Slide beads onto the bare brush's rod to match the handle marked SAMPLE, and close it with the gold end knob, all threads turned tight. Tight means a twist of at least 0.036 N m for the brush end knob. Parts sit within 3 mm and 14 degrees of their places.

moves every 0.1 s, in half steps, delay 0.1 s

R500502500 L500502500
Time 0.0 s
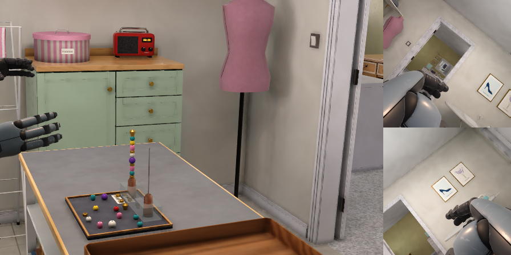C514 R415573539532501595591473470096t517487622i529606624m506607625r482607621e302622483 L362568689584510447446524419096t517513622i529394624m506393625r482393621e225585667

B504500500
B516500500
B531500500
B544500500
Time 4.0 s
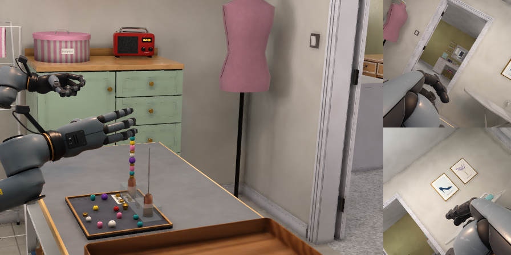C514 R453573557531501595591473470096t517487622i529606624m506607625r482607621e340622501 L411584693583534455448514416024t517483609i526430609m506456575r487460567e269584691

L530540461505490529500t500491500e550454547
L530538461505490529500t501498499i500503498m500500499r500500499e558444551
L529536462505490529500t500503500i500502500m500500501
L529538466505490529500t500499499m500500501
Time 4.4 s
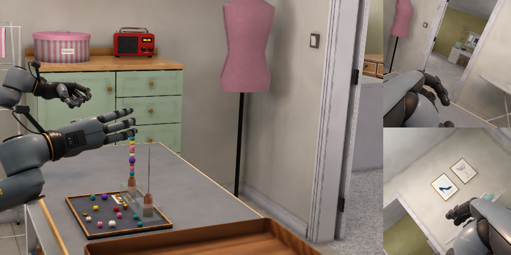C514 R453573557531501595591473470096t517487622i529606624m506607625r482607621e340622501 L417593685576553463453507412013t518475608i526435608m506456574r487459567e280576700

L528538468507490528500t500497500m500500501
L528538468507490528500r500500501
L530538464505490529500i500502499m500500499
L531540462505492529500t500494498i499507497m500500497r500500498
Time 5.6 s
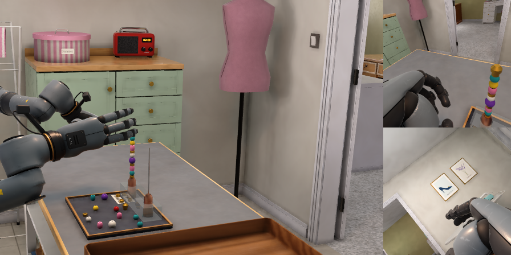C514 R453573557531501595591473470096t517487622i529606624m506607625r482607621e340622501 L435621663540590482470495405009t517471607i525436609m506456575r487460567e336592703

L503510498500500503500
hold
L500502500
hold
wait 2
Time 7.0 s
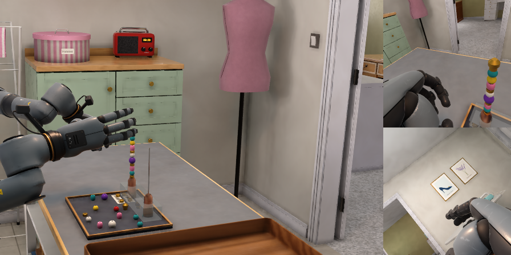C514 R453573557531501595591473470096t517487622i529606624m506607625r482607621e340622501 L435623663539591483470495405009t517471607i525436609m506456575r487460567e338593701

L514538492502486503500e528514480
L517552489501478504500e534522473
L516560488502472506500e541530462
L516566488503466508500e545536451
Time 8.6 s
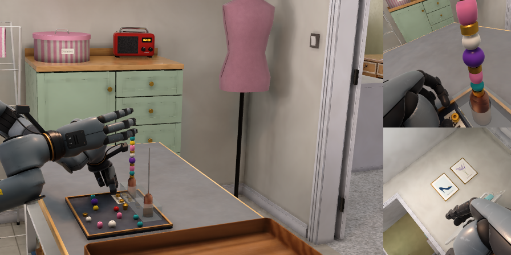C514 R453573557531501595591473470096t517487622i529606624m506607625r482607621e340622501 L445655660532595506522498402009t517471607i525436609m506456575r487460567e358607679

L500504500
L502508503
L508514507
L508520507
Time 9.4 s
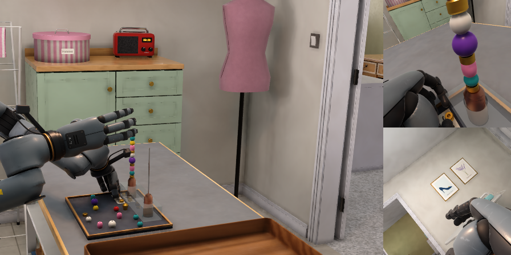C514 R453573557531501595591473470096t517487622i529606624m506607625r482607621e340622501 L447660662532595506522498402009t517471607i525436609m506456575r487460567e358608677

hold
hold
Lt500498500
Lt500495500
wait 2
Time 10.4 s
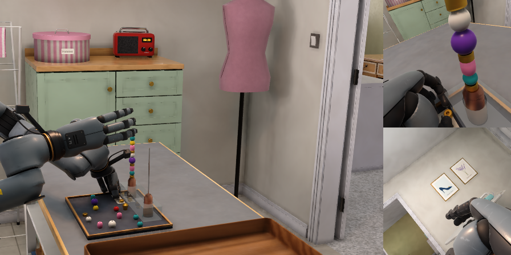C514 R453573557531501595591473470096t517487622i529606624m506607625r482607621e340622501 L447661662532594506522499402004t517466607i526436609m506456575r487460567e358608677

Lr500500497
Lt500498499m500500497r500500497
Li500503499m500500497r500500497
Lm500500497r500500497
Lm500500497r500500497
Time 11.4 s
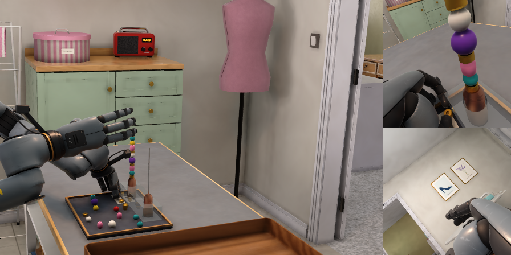C514 R453573557531501595591473470096t517487622i529606624m506607625r482607621e340622501 L447661662532594506522499402003t518466606i525437608m506456567r487459559e358608677

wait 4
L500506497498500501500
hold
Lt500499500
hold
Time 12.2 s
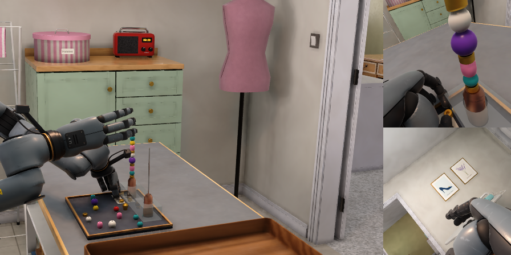C514 R453573557531501595591473470096t517487622i529606624m506607625r482607621e340622501 L447661662532595506522499403002t518465606i525438608m506455566r487458559e358608677

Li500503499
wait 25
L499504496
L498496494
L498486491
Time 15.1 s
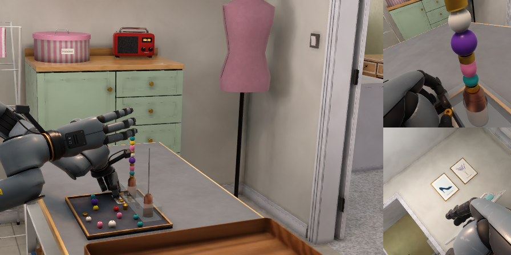C514 R453573557531501595591473470096t517487622i529606624m506607625r482607621e340622501 L447661662532595506522499403002t518465606i525438608m506455566r487458559e358608677

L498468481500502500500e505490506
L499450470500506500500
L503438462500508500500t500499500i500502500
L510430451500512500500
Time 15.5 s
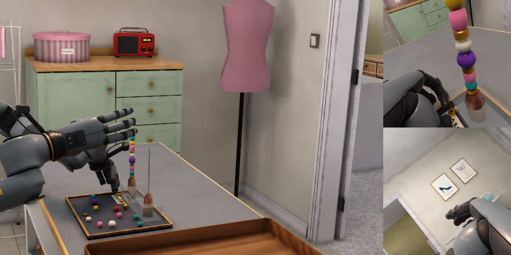C514 R453573556531501595591473470096t517487622i529606624m506607625r482607621e340622501 L446652658532595505520498402000t518465606i525441607m506455566r487458559e359606678

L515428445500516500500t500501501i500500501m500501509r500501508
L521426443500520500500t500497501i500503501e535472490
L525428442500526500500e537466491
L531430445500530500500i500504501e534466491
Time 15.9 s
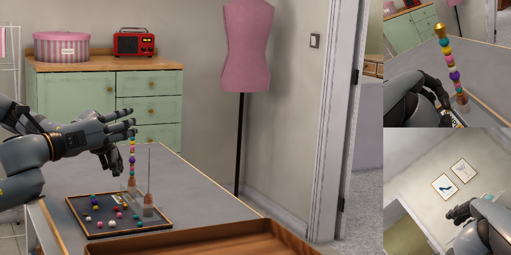C514 R453573556531501595591473470096t517487622i529606623m506607625r482607621e340622501 L450636645533594500506498400000t518464607i525442609m506457574r487460566e365602676

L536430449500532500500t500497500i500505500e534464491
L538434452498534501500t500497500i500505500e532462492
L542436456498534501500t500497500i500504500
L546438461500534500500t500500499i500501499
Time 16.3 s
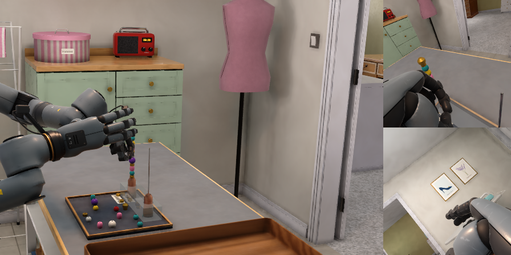C514 R453573557531501595591473470096t517487622i529606624m506607625r482607621e340622501 L458621634531595492481498402000t518460608i524448609m506456575r487459567e373594674

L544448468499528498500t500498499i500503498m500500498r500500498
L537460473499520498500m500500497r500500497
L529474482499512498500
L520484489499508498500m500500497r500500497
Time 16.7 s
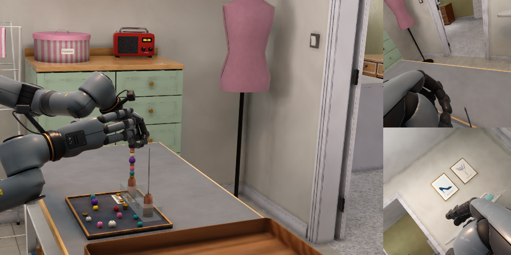C514 R453573557531501595591473470096t517487622i529606624m506607625r482607621e340622501 L468610627529595487463498407000t517460607i524449608m506456573r487459564e379586671

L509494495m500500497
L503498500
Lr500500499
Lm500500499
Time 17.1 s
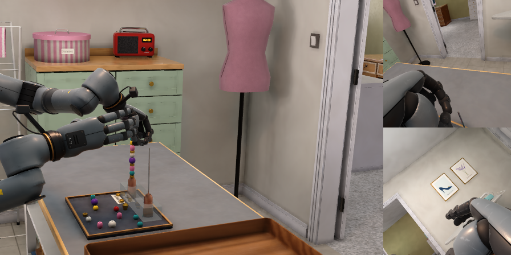C514 R453573557531501595591473470096t517487622i529606624m506607625r482607621e340622501 L469608626529595486461498408000t517460607i524449608m506456570r487459562e380585670

hold
L495504504500496500500t500501500i500499500m500500501r500500501
L492508509500492500500t500507501i501492500m500500504r500500503
L484514518501484502500t500511500i501488500m500500506r500500505
L476522527501478502500t500510500e492510506
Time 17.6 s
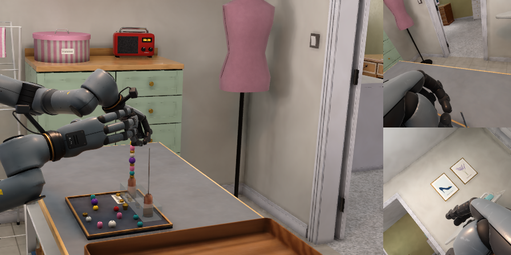C514 R453573557531501595591473470096t517487622i529606623m506607625r482607621e340622501 L468609628530595487465498406000t517463608i525445608m506456571r487459563e380585670

L466532532503472500500t500506500e487516510
L459542538503466500500
L458548541501464502500e482526509
L457554539501464502500e488494527
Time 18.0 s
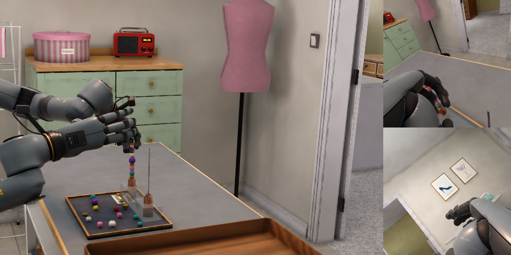C514 R453573557531501595591473470096t517487622i529606624m506607625r482607621e340622501 L460617635532595495487499401008t517471608i525437609m506456575r487459567e377590672

L457558542504464502500e494468538
L459562548504462502500e495468532
L463568550501464502500e490488523
L464574551501464502500e484508515
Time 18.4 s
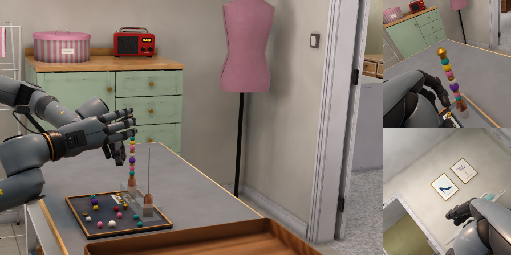C514 R453573557531501595591473470096t517487622i529606624m506607625r482607621e340622501 L451630645531595506515501401008t517471608i525437609m506456575r487459567e375586678

L469578555501468502500e480522511
L475578553500472503500e481528505
L488572546501478502500
L496560534501486502500
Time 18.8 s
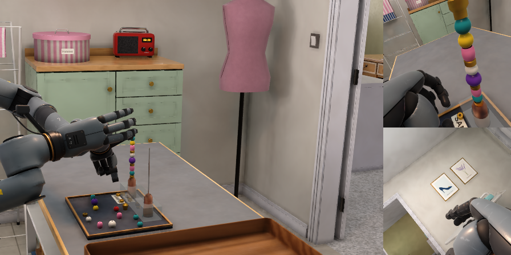C514 R453573557531501595591473470096t517487622i529606624m506607625r482607621e340622501 L445646657528595513538502407008t517471608i525436609m506456575r487459567e370590681

L501544520500492500500
L502526512500494500500
L502514506
hold
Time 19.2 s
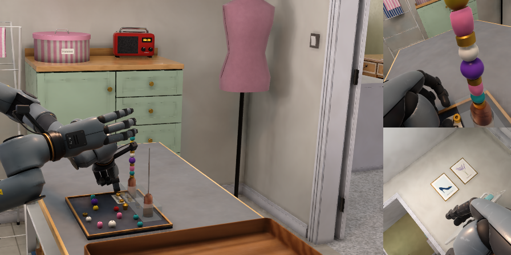C514 R453573557531501595591473470096t517487622i529606623m506607625r482607621e340622501 L445655662527595515544502410008t517471608i525436609m506456575r487459567e369594679

hold
hold
L504510505
L506518508
L506524508
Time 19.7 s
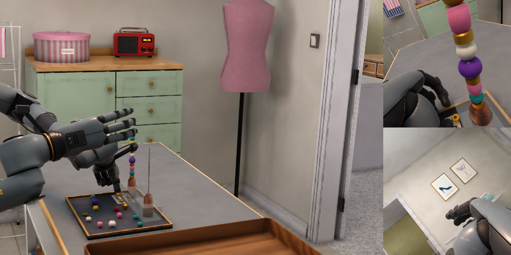C514 R453573557531501595591473470096t517487622i529606624m506607625r482607621e340622501 L445655662527595515544502410008t517471608i525436609m506456575r487459567e369594679

L505524506
L504520505
L502516503
hold
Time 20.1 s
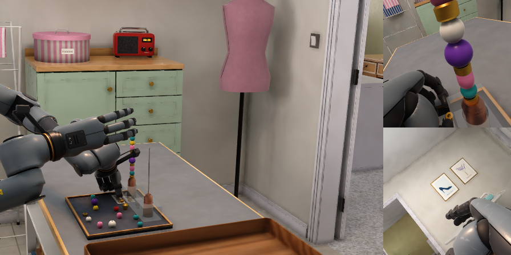C514 R453573557531501595591473470096t517487622i529606624m506607625r482607621e340622501 L447660663527595515544502410008t517471608i525436609m506456575r487459567e370595677

L500506500i500499501
Lt500497500i500501501
Lt500494500i500503501
Lt500495500
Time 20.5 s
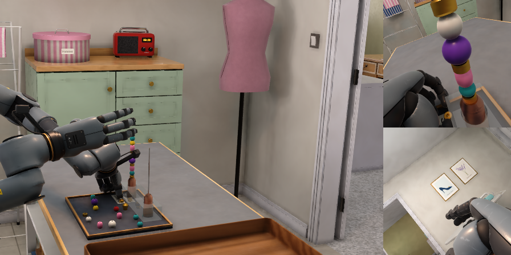C514 R453573556531501595591473470096t517487622i529606624m506607625r482607621e340622501 L447660664527595516544502410008t517471608i525437608m506456575r487459567e370596677

Li500504501
Lt500498500i500504501
Lt500498500i500504501
Lt500502499i500500501
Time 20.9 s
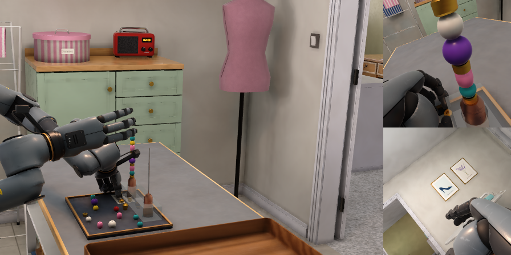C514 R453573557531501595591473470096t517487622i529606624m506607625r482607621e340622501 L447661664527595516544502410001t517466608i525441609m506456575r487459567e370596677

Lt501500499i500502499m500500498r500500499
Lt501499498i500503498m500500497r500500497
L498506497t501497499i500504498
L493504495t500497499i500503499m500500497r500500497
L489504493m500500497r500500497e498498504
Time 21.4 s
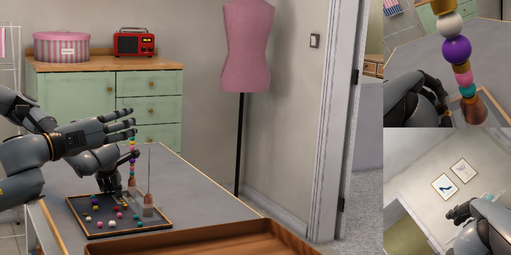C514 R453573557531501595591473470096t517487622i529606623m506607625r482607621e340622501 L447661664527595515544502410001t518466607i525442608m506456572r487459564e370596677

L485504491m500500497e497498505
L484504487m500500497r500500497
L484502487m500500497
L488502489
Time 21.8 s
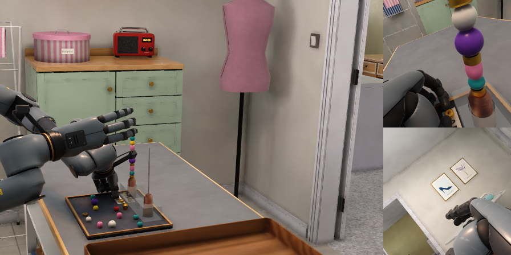C514 R453573557531501595591473470096t517487622i529606624m506607625r482607621e340622501 L444661662527595515543502410001t517466607i525442608m506456569r487459561e369596678

L494504492r500499499
L496504495t501499500i500502500
Lm500500501r500499500
Lr500500501
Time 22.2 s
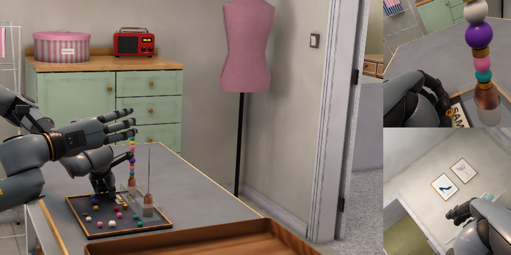C514 R453573557531501595591473470096t517487622i529606623m506607625r482607621e340622501 L442661660527595515543502410000t517466607i525442608m506456567r487459559e368597678

Lt500498499
Li500501499
L500502500t500499500
Lt500501500i500499500r500500499
Lt500502500i500499500
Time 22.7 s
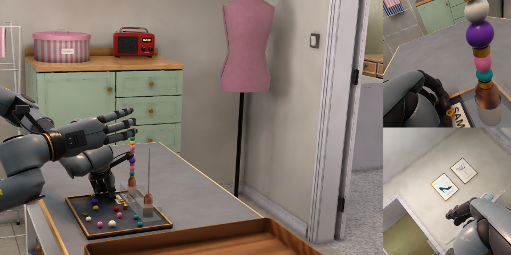C514 R453573557531501595591473470096t517487622i529606624m506607625r482607621e340622501 L442661660527595515544502410001t518466607i525442608m506456568r487459560e368597678

Lt500503500i500497500
Lt500503500i500497500
Lt500503500i500496500
Lm500500503r500501503
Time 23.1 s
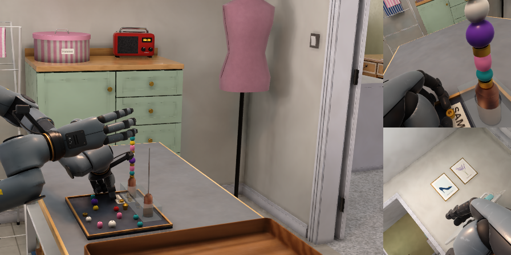C514 R453573557531501595591473470096t517487622i529606624m506607625r482607621e340622501 L442661660527595515543502410004t517469607i525440608m506456568r487459559e368597678

hold
hold
hold
L501500502500504500500r500500501
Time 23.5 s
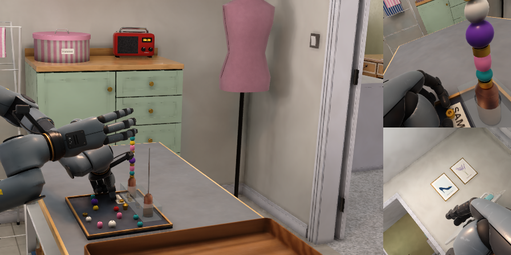C514 R453573557531501595591473470096t517487622i529606624m506607625r482607621e340622501 L442661660527595515543502410008t517471607i525437608m506456571r487460562e368597678

L504500502497506500500
L504500502496506501500m500500502r500500502
L502502503496506501500m500500503r500500503
L502504503m500500503
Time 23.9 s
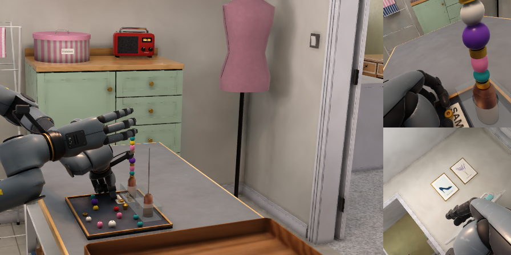C514 R453573557531501595591473470096t517487622i529606624m506607625r482607621e340622501 L443661660527596512540500408008t517471607i525437608m506456572r487460564e368596679

Lm500500502r500500502
L500504500i500499501
Lt500498501i500502501m500500501r500500501
Lt500495501i500504501
Lt500496500
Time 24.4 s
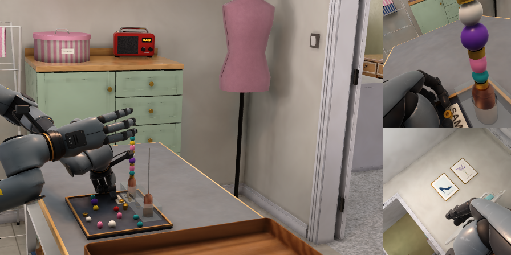C514 R453573556531501595591473470096t517487622i529606624m506607625r482607621e340622501 L443661660527596511539500408007t517470608i525438609m506456574r487460566e367596679

Lt500496500i500505500
Li500505500
Lt500501499i500501499
Lt501499498i500503498m500500498r500500498
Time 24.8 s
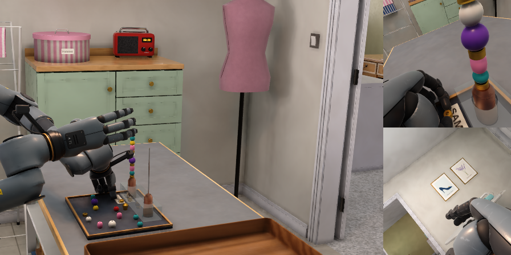C514 R453573557531501595591473470096t517487622i529606624m506607625r482607621e340622501 L443661660527596512539500408002t517467608i525442610m506456575r487460567e367596680

Lm500500497r500500497
Lt501496499i500504499
Lt500497499m500500497r500500497
L499502498m500500497r500500497
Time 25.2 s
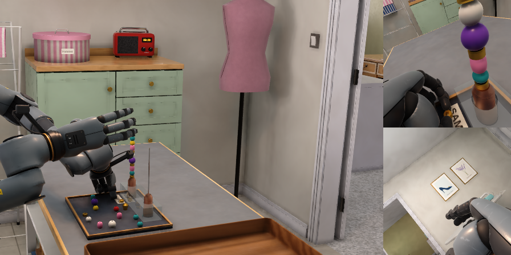C514 R453573557531501595591473470096t517487622i529606624m506607625r482607621e340622501 L443661660527596512539500408001t518467607i525442609m506456572r487460564e367596680

L499494498500502500500m500500497
L499484496500504500500m500500497r500500497
L502464486500506500500i500502499m500500497r500499498
L506448475500510500500t501498500m500500499r500499499e511478507
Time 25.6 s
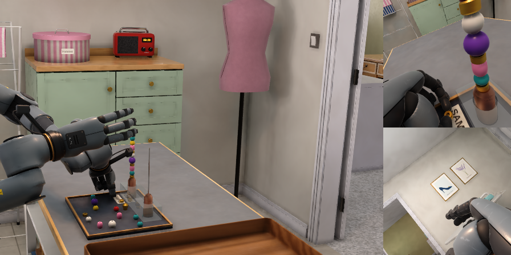C514 R454573557531501595591473470096t517487622i529606624m506607625r482607621e340622501 L443658659527596511537500407000t517466607i525443609m506456568r487459560e367595680

L511434463500518500500e517470505
L520426454500524500500m500500501r500500501e521466501
L527424450500530500500
L531428450500534500500
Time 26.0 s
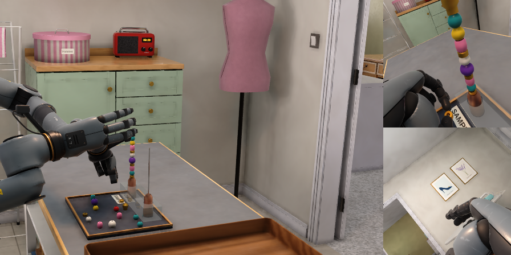C514 R453573557531501595591473470096t517487622i529606624m506607625r482607621e340622501 L446643651529596507523500403000t517466608i525443609m506456568r487459560e370590681

L533430451500536500500
L532434454500536500500
L534438455500536500500e519460495
L538440457500536500500e521456494
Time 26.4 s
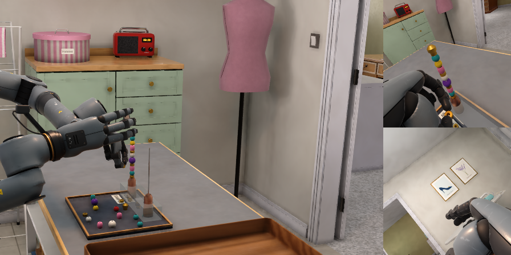C514 R453573557531501595591473470096t517487622i529606624m506607625r482607621e340622501 L454628640529596499496500400000t518466608i525443609m506456568r487459561e375582680

L542438456500536500500e520460489
L543440458498534501500e518460488
L543448464499528498500
L538458470499522498500
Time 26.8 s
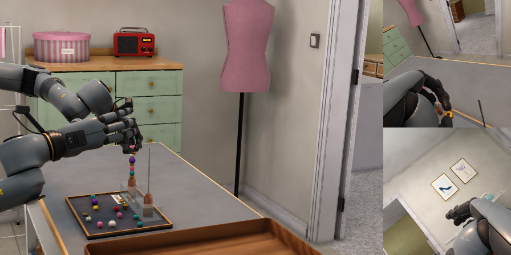C514 R453573557531501595591473470096t517487622i529606624m506607625r482607621e340622501 L463614631527596492470500405000t518466608i525443609m506456568r487459561e380573678

L531470481500514500500
L521482488500508500500
L509494495
L502500499499500498500
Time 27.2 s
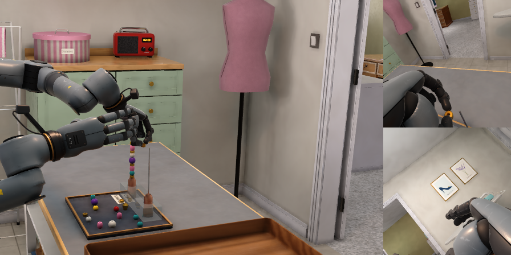C514 R454573556531501595591473470096t517487622i529606624m506607625r482607621e340622501 L469608627526596489461500408000t518466608i525443609m506456568r487459561e383568674

hold
hold
L500500500
L503498500499500498500
L513500497489500496500
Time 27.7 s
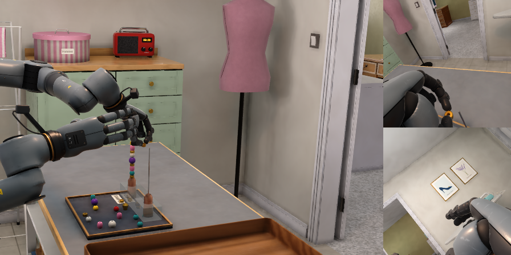C514 R453573557531501595591473470096t517487622i529606624m506607625r482607621e340622501 L469608626527596489461500408000t518466608i525443609m506456568r487459561e383568674

L522502495478500492500
L519502498481500492500
L510502500491500495500
L504502499496500498500
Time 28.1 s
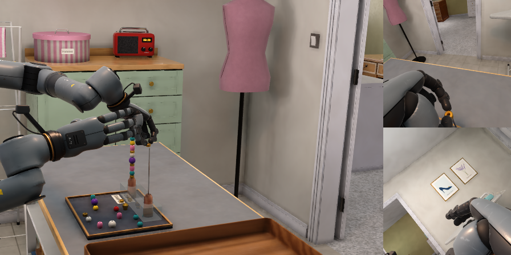C514 R453573557531501595591473470096t517487622i529606624m506607625r482607621e340622501 L473608625531593478461492408000t518466608i525443609m506456568r487459561e382570675

L502506499
L500508500
L498508501
L498508501
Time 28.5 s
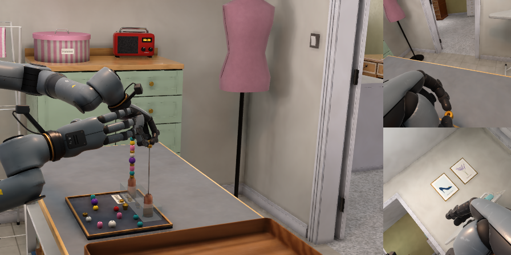C514 R453573556531501595591473470096t517487622i529606624m506607625r482607621e340622501 L474609625532592477461490408000t518466608i525443609m506456568r487459561e382571675

L500510500
hold
hold
hold
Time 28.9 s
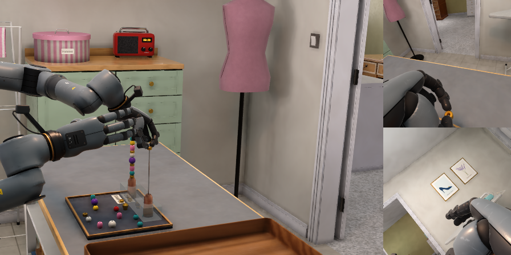C514 R453573557531501595591473470096t517487622i529606624m506607625r482607621e340622501 L473610625532592477461490408000t518466608i525443609m506456568r487459561e382572675

hold
L498508501
L500520500
L500536500
L500548500e497512500
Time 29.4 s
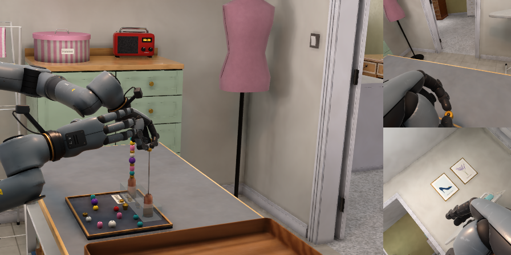C514 R453573557531501595591473470096t517487622i529606624m506607625r482607621e340622501 L473612625532592477461490408000t518466608i525443609m506456568r487459561e381573675

L499564498
L499574498t499498499i500503498m500500501
L497582500
L497580500
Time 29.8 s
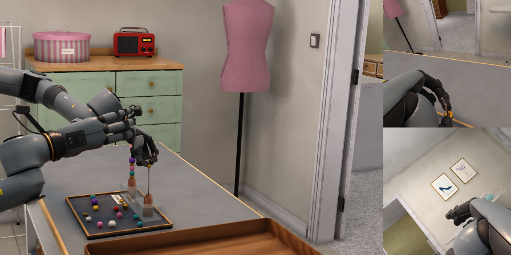C514 R453573557531501595591473470096t517487622i529606624m506607625r482607621e340622501 L473625625532592477461490408000t517466608i525443609m506456568r487459561e380578674

L500570500e495524491
L500554500e498516491
L498538501e498514494
L497524500i500502499e499510496
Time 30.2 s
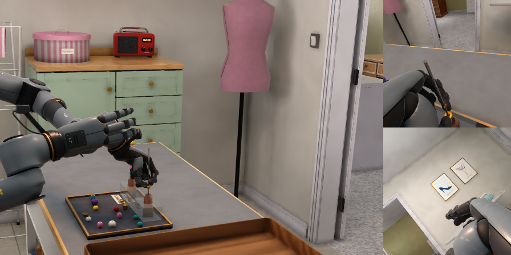C514 R453573557531501595591473470096t517487622i529606624m506607625r482607621e340622501 L473640625532592477461490409000t516467607i525443609m506456569r487459561e379584672

L499512498t500499500i500501500
Lt500501500i500499500
Lt500502500i500498500
Lt500503500i500497500
